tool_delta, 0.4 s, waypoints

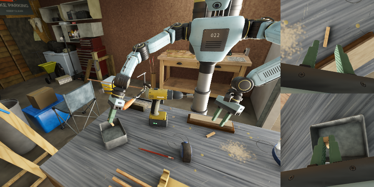R -184 446 526, -36 83 -43, -48 23 85, 9. L 366 482 514, -40 90 -18, -41 0 91, 34. Camera 568, -3 50 87, 100 6 0

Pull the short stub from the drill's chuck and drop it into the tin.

R489505518500500500491 L492500530501500499496
